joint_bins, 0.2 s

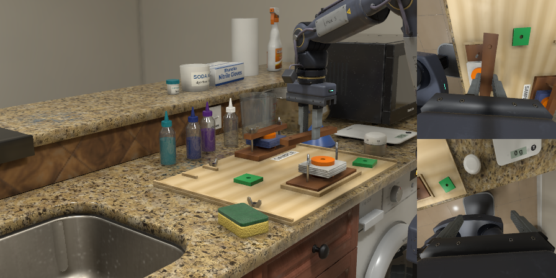R joints -29 0 3 106 -17 86 35, 314 -139 1125, 0 0 -100, 0 -100 0, 110. L joints -6 7 -1 106 -21 70 105, 389 249 1045, 0 0 -100, 100 5 0, 25. Torso joints 504. Base. Camera -446 1192 1347, 77 -59 -24, -61 -79 -2

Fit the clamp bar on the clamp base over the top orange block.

128 128 128 128 128 128 128 255 119 127 132 141 125 122 165 0 128 128 128 128
